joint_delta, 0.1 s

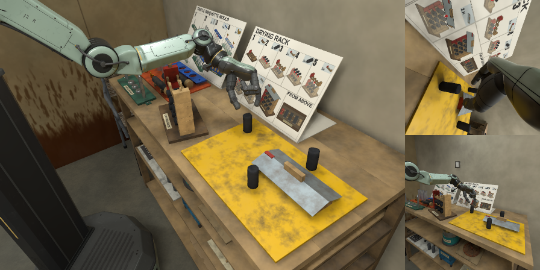R joints -42 33 57 -53 -69 15, 692 304 123, 26 -66 -70, 93 37 0, 28, tips 20 23 149, 20 89 150, 8 52 90, -14 48 80. Torso joints 760. Base. Camera 807 -545 656, -25 75 -61, 96 25 -9

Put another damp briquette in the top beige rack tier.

R501501480495514516499t500500500i500500500m500500500r501500500 B500500500
